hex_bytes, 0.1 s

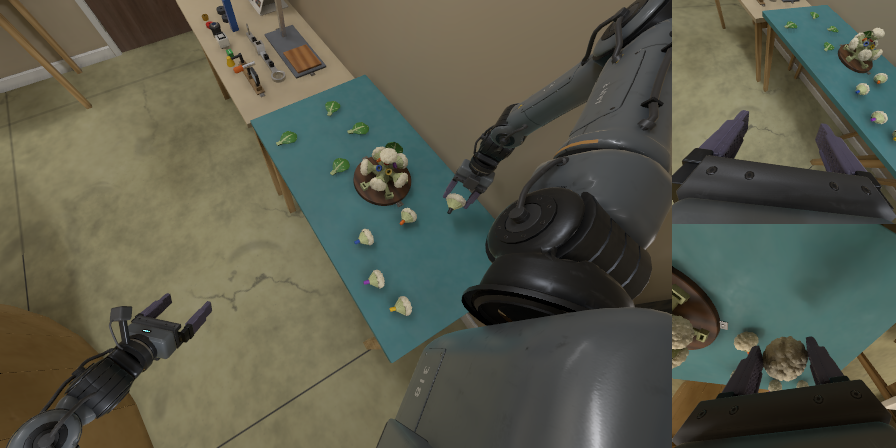R 386 770 439, -18 96 -24, 85 3 -53, 60. L -347 662 94, 19 66 73, 98 -7 -19, 94. Base. Camera 918, 0 91 41, 100 0 0

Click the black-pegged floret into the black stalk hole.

89A72677B7FE8577E2782800800800800800800000800800800
